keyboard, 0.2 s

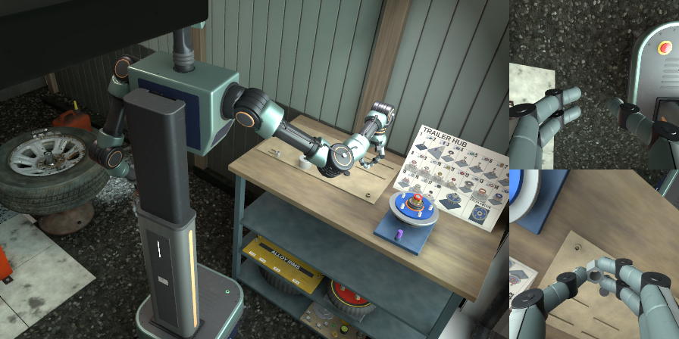R 512 987 1332, 1 100 -1, -100 1 0, 10, tips 0 -15 145, 12 12 146, -12 13 146. L -453 1437 1434, -11 99 4, 84 11 -53, 30, tips 0 24 145, 12 -23 147, -12 -23 147. Base. Camera 2028, 4 62 79, 100 -6 0

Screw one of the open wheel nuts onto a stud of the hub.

R> d4 f3 x10 L> d2 r1 B 10 -48 -5.2
